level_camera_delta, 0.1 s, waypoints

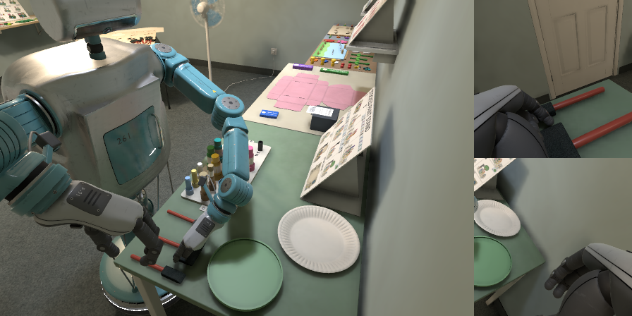R -163 346 229, 0 100 0, 100 0 -7, 36, tips 15 21 124, 22 72 125, 4 72 125. L -150 636 434, -44 87 20, 41 0 91, 50, tips 15 -2 125, 15 -90 125, 6 -44 74. Base. Camera 1419, -1 61 79, 100 1 0

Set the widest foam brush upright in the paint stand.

R500500500500500500501t500500500i500500500m500499500 L500507500499499500497t500498500i500503500m500500500 B500500500
